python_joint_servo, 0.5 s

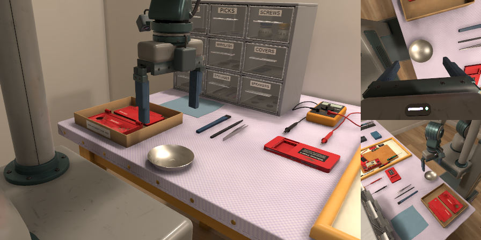R joints -74 14 29 127 -10 41 118, -5 371 863, 0 0 -100, 13 99 0, 110. Torso joints 415. Camera 327 -10 1046, -58 72 -38, 77 64 3
arm.servo_j([-1.295, 0.247, 0.502, 2.217, -0.183, 0.711, 2.057])
arm.gripper.move(0.110)
torso.move(0.415)

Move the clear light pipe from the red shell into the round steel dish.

arm.servo_j([-1.283, 0.217, 0.511, 2.202, -0.156, 0.751, 2.033])
